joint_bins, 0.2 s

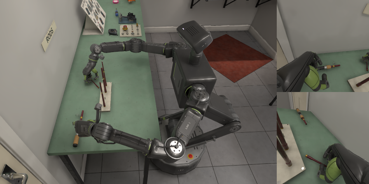R joints 81 30 -66 57 94 -69 -7, 634 -153 816, -19 21 -96, 82 57 -4, 11, tips 17 28 106, 17 65 108, 6 43 74, -10 40 66, -21 39 60. L joints 87 57 -71 75 109 -56 28, 615 264 934, 0 -70 -72, -100 0 0, 19, tips 17 -23 107, 17 -70 107, 6 -43 74, -10 -40 66, -21 -39 60. Torso joints 233. Base. Camera 408 835 1741, -6 -68 -73, -100 8 1

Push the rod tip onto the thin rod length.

126 128 127 127 126 131 129 30 128 128 128 128 128 128 128 128 128 128 128 128 128 128 128 128 128 128 128 128 128 128 50 128 128 128 128 128 128 128 128 128 128 128 128 128 128 128 128 128 128 128
